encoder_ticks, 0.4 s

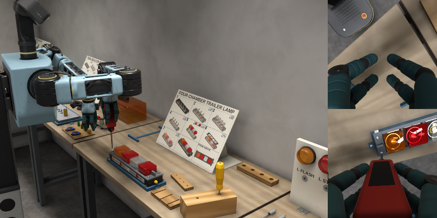R joints 92 17 -94 107 -89 88 7, 370 9 1077, 0 -2 -100, -12 -99 2, 34, tips 18 -26 130, 19 24 130, -19 26 131, -19 -25 130. L joints 92 62 -118 133 -107 71 132, 332 205 971, 0 0 -100, 52 85 0, 13, tips 18 14 131, 19 -15 131, -19 -14 131, -19 15 131. Torso joints 821. Base. Camera -158 -1502 1666, 44 83 -33, 88 -47 -1
3093,2245,984,3271,1034,3049,2125,34,18,-26,130,19,24,130,-19,26,131,-19,-25,130,3100,2758,706,3557,826,2851,3546,13,18,14,131,19,-15,131,-19,-14,131,-19,15,131,821,0,0,2048

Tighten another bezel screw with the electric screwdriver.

3083,2244,973,3270,1020,3039,2127,19,18,8,115,20,-23,97,-18,-24,95,-18,24,96,3100,2759,705,3558,825,2850,3546,13,18,15,131,19,-15,131,-19,-14,131,-19,14,131,821,0,0,2048
